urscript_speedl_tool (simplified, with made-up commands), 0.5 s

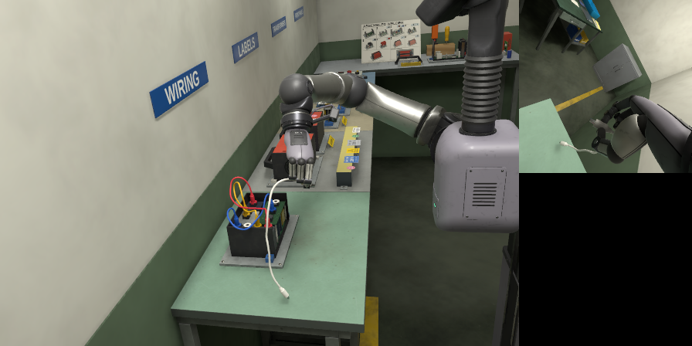R 43 397 813, -10 99 -1, -1 -1 -100, 2, tips 14 28 90, 17 46 92, 6 38 53, -9 36 47. Base. Camera 1523, -5 40 91, 99 12 0

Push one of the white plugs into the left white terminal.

speedl(in_tool([-0.068, -0.094, 0.139, -0.11, -0.83, -0.29]), a=5)
rq_move(254)
set_thumb([0.000, 0.000, 0.000])
set_index([0.000, 0.000, 0.000])
set_middle([0.000, 0.000, 0.000])
set_ring([0.000, 0.000, 0.000])
set_base([0.000, 0.000, 0.000])
